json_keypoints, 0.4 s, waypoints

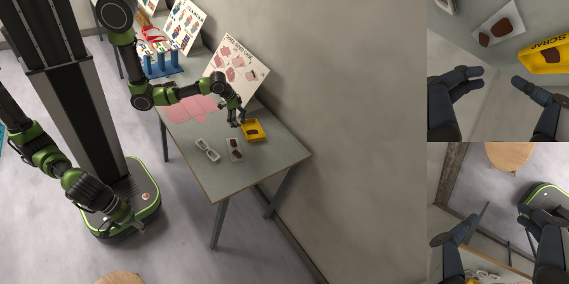R 574 -47 98, 6 9 -99, -82 -56 -10, 67, tips 0 -43 145, 12 42 146, -12 41 146. L 423 580 117, 68 -3 -73, -29 91 -30, 41, tips 0 29 129, 12 -29 131, -12 -29 131. Base. Camera 961 -68 949, -48 44 -76, 59 80 8
{"right": {"points": [567.0, -57.4, 217.7, 609.8, -22.5, 102.5, 538.1, -71.6, 94.1], "thumb": [0.0, -42.7, 144.9], "index": [11.5, 41.9, 146.0], "middle": [-11.5, 41.4, 146.3]}, "left": {"points": [341.0, 583.0, 204.8, 414.0, 607.4, 107.9, 431.6, 551.7, 126.5], "thumb": [0.0, 29.5, 129.0], "index": [11.5, -29.1, 130.8], "middle": [-11.5, -28.7, 130.6]}, "base": [0.0, 0.0, 0.000]}

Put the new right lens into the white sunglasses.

{"right": {"points": [567.1, -57.4, 217.6, 610.0, -22.3, 102.5, 537.9, -71.7, 94.0], "thumb": [0.0, -43.7, 144.9], "index": [11.5, 42.3, 146.1], "middle": [-11.5, 42.4, 146.2]}, "left": {"points": [385.9, 570.8, 204.1, 428.0, 592.8, 89.7, 421.4, 531.7, 92.0], "thumb": [0.0, 29.4, 128.9], "index": [11.5, -29.2, 130.7], "middle": [-11.5, -28.4, 130.4]}}
